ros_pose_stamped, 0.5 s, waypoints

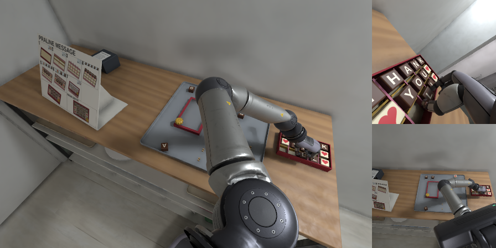R 4 -600 832, -20 -7 -98, -92 -33 21, 14, tips 13 21 104, 13 57 106, 6 36 57, -9 35 51. Base. Head -46 52. Camera 103 -56 1426, 43 -44 -78, -72 -70 0
pose: {position: {x: 0.0043, y: -0.6001, z: 0.8321}, orientation: {x: 0.812, y: -0.574, z: -0.064, w: 0.087}}
gripper: {position: 0.0136}
thumb: {thumb_x: 0.0127, thumb_y: 0.0206, thumb_z: 0.1041}
index: {index_x: 0.0131, index_y: 0.0572, index_z: 0.1056}
middle: {middle_x: 0.0056, middle_y: 0.0365, middle_z: 0.0570}
ring: {ring_x: -0.0089, ring_y: 0.0349, ring_z: 0.0506}
base: {forward: 0.0000, left: 0.0000, turn_left: 0.000}
head: {pan: -0.801, tilt: 0.900}

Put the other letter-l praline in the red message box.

pose: {position: {x: 0.0044, y: -0.5997, z: 0.8334}, orientation: {x: 0.812, y: -0.574, z: -0.064, w: 0.087}}
gripper: {position: 0.0164}
thumb: {thumb_x: 0.0127, thumb_y: 0.0183, thumb_z: 0.1043}
index: {index_x: 0.0128, index_y: 0.0596, index_z: 0.1057}
middle: {middle_x: 0.0055, middle_y: 0.0364, middle_z: 0.0577}
ring: {ring_x: -0.0089, ring_y: 0.0350, ring_z: 0.0506}
